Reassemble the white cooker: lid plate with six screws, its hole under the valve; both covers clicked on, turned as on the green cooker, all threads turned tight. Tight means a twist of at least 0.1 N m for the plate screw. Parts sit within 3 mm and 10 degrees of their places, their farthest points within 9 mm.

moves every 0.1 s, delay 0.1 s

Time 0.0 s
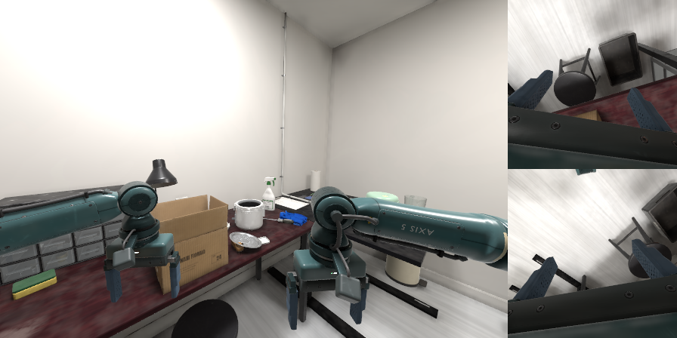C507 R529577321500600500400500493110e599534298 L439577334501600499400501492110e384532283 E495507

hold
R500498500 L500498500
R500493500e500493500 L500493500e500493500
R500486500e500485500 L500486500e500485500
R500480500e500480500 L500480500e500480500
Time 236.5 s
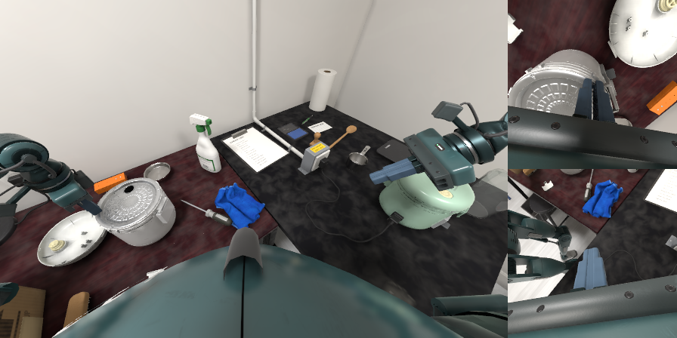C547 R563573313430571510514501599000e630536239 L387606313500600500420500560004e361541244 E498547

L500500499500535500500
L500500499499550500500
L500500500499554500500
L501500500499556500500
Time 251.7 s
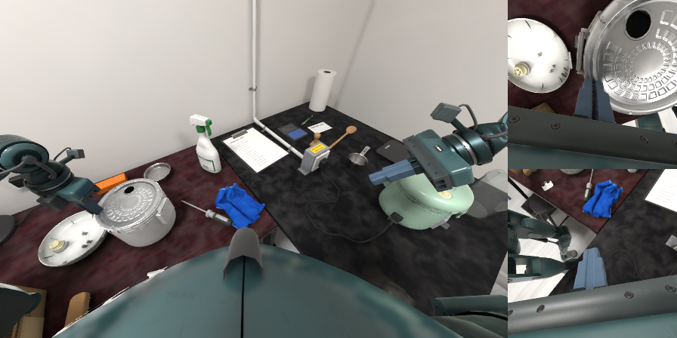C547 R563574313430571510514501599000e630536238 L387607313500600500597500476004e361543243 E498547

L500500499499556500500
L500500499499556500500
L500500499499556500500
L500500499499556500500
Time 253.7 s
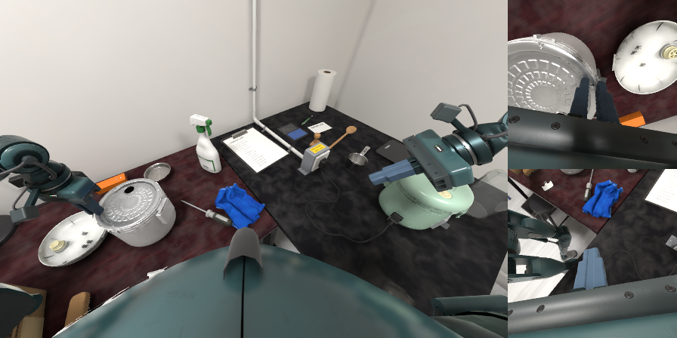C547 R563574313430571510514501599000e630536239 L387607313500600500400500499012e361543243 E498547

L500500501501444500500
L500500500500444500500
L500500500500444500500
L500500500501445500500
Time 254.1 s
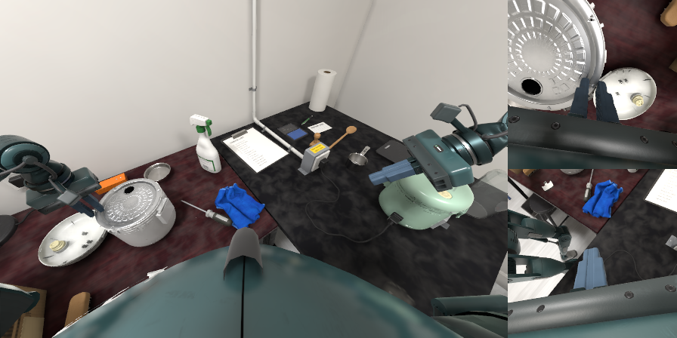C547 R563574313430571510514501599000e630536239 L387607313500600500434500425012e361543243 E498547

L500500500501445500500
L500500500501444500500
L500500500501444500500
L500500500501445500500
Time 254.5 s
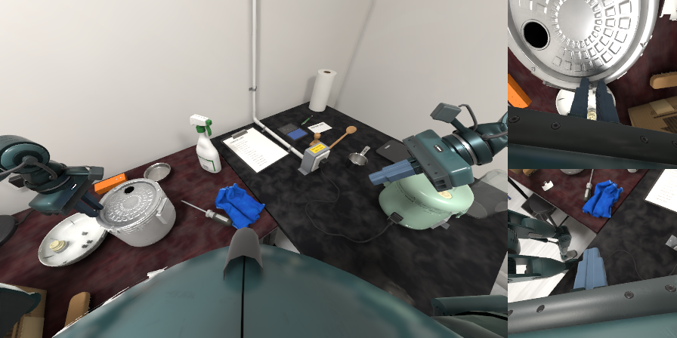C547 R563574313430571510514501599000e630536239 L387607313500600500512500401012e361543243 E498547

L500500500500445500500
L500500500500445500500
L500500500501444500500
L500500500501444500500
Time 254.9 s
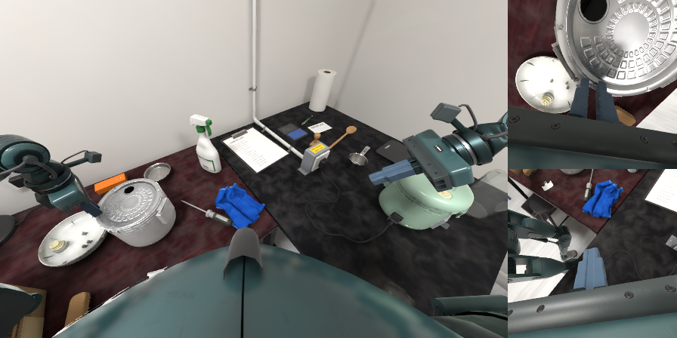C547 R563574313430571510514501599000e630536238 L387607313500600500581500442012e361543243 E498547

L500500500501444500500
L500500500501444500500
L500500500501444500500
L500500500501444500500
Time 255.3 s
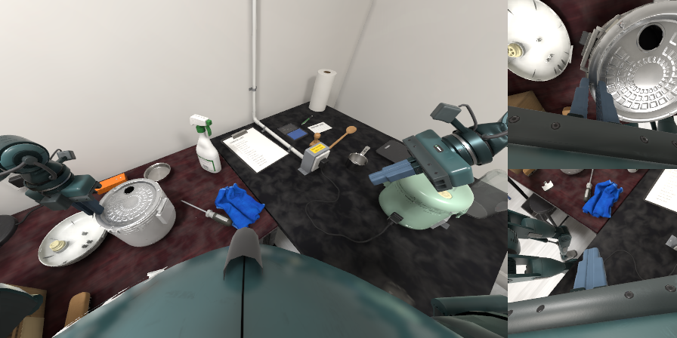C547 R563574313430571510514501599000e630536239 L387607313500600500598500522012e361543243 E498547

L500500500500444500500
L500500500500445500500e499498501
L500500500501445500500
L500500500501444500500
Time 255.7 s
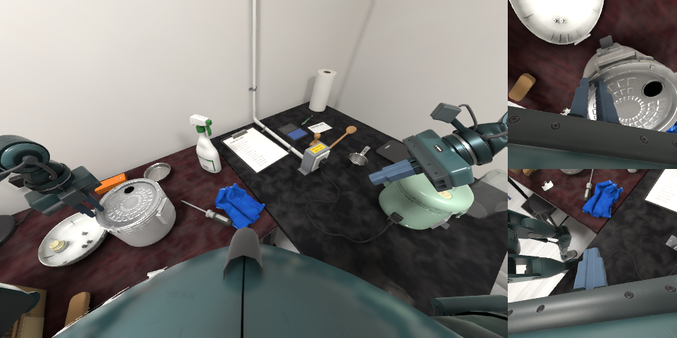C547 R563574313430571510514501599000e630536238 L387607313500600500549500587012e361543243 E498547

L500501500500444500500
L500500500500444500500
L500500500501444500500
L500500500501444500500
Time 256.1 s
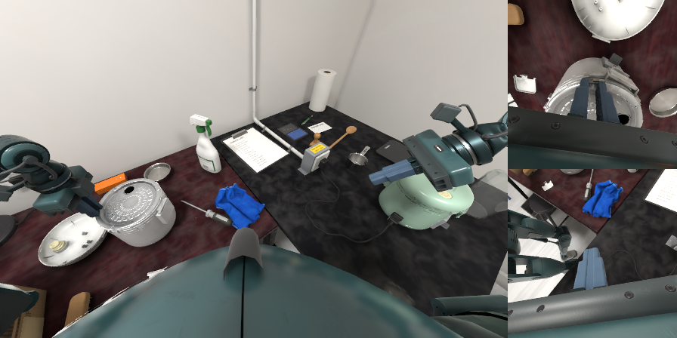C547 R563574313430571510514501599000e630536238 L387607313500600500469500595012e361543243 E498547

L500500500501447500500
L500500500500467500500
hold
hold
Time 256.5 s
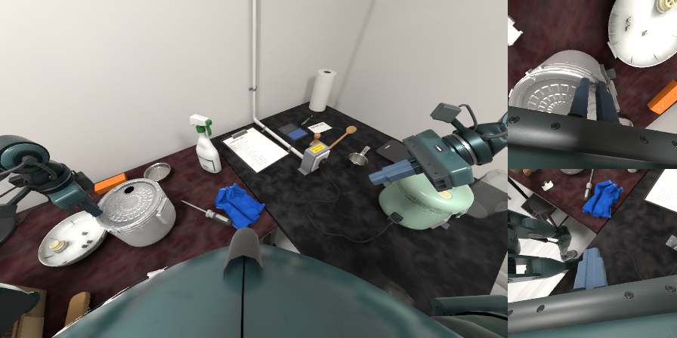C547 R563574313430571510514501599000e630536239 L387607313500600500420500560012e361543243 E498547

L500500500500500500500
hold
L500500500500500500488
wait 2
L500500500
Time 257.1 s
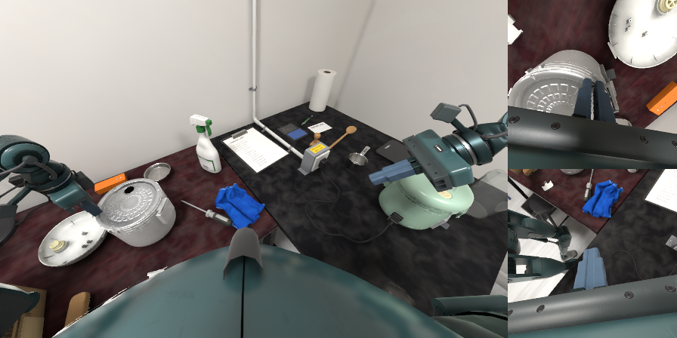C547 R563574313430571510514501599000e630536238 L386607313500600500420500560005e361543243 E498547

L500500500500504500500
L500500500500523500500
L500500500500544500500
L500500500499554500500
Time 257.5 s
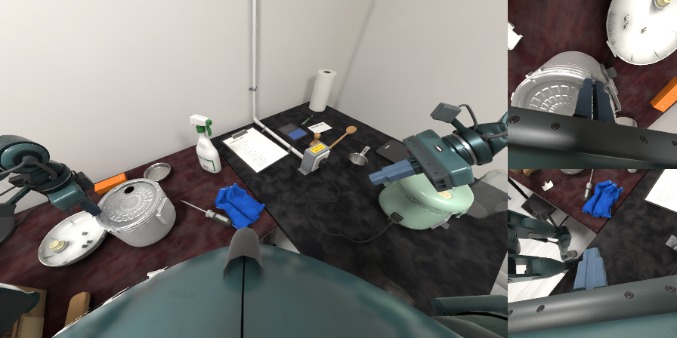C547 R563574313430571510514501599000e630536239 L386607313500600500429500571004e361543243 E498547

L500500500499556500500
L500500500499556500500
L500500500499556500500
L500500500499557500500
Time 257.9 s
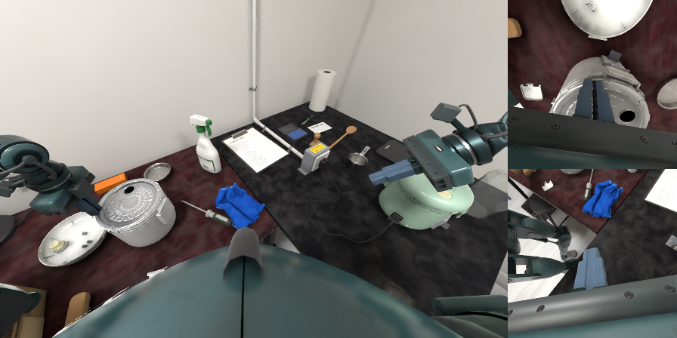C547 R563574313430571510514501599000e630536238 L386607313500600500503500600004e361543243 E498547

L500500500500557500500
L500500499500556500500
L500500499499556500500
L500500499499556500500
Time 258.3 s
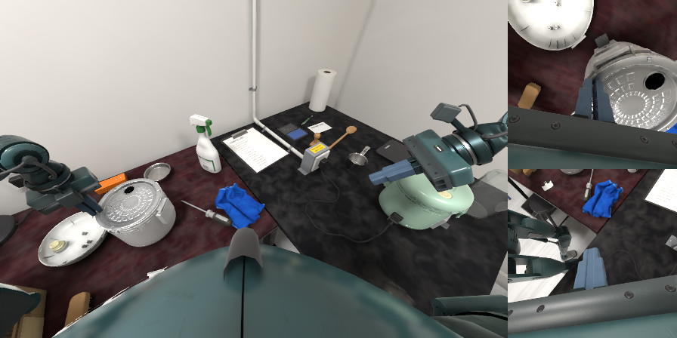C547 R563574313430571510514501599000e630536238 L386607313500600501577500564004e361543243 E498547

L500500499499556500500
L500499499499556500500
L499500499499556501500
L499500499499556501500
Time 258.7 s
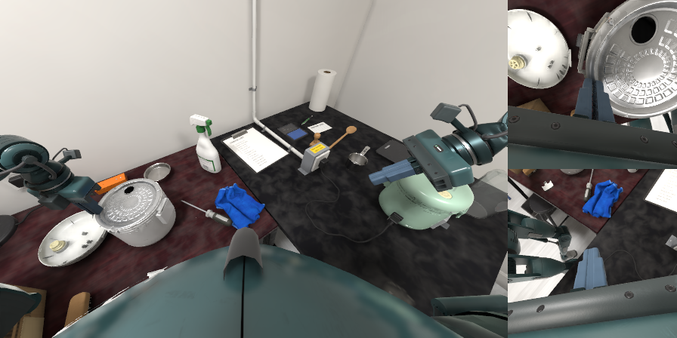C547 R563574313430571510514501599000e630536238 L387607313500600500599500486004e361543243 E498547

L499500499499556500500
L499500499499556500500
L499500499500556501500
L499499499500556501500
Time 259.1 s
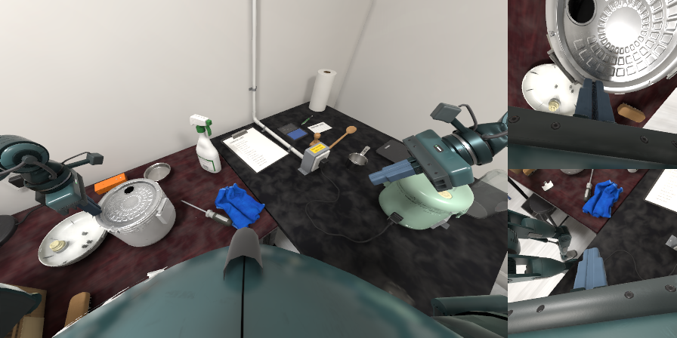C547 R563574313430571510514501599000e630536238 L387607313501600500556500417004e361543243 E498547

L499500500499556501500
L499500500499556501500
L499500500500557501500
L499500500500556501500
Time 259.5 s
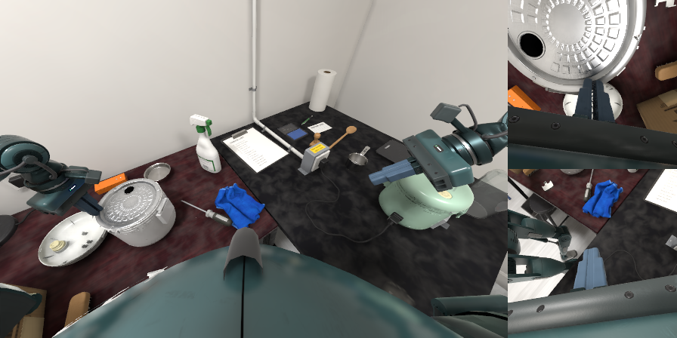C547 R563574313430571510514501599000e630536239 L387607313501600500476500403004e361543243 E498547

L499500500499556501500
L499500500499557501500
L499500500500556501500
L499500500500556501500
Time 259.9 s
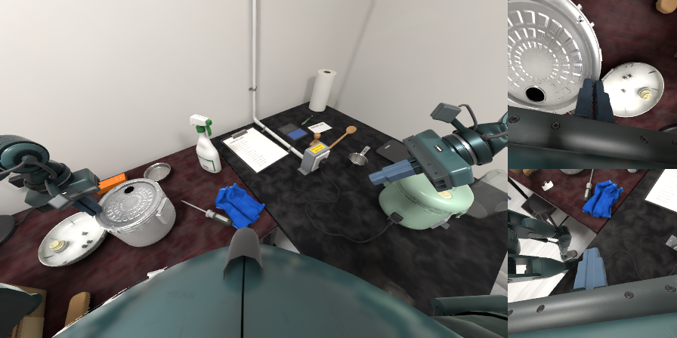C547 R563574313430571510514501599000e630536239 L387607313500600500412500453004e361543243 E498547

L499500500500553501510
L500500500500533501508
hold
L500500500500502500500
